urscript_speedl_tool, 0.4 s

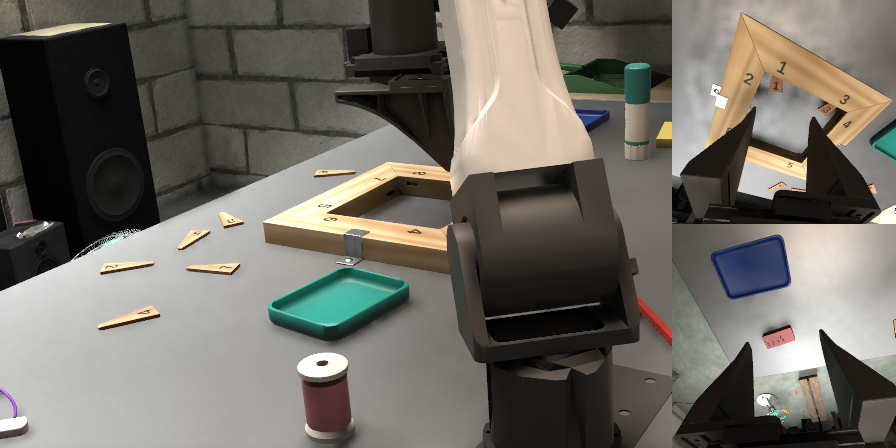R 172 152 1104, 2 100 -3, -61 -1 -79, 75. L 90 214 804, 1 100 0, -37 0 -93, 60. Camera 1079, -3 32 95, 99 10 0

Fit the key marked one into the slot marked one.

speedl(in_tool([0.000, 0.000, 0.000, 0.00, 0.00, 0.00]), a=5) # right
rq_move(0) # right
speedl(in_tool([-0.053, 0.083, -0.082, 0.00, 0.00, 0.18]), a=5) # left
rq_move(52) # left
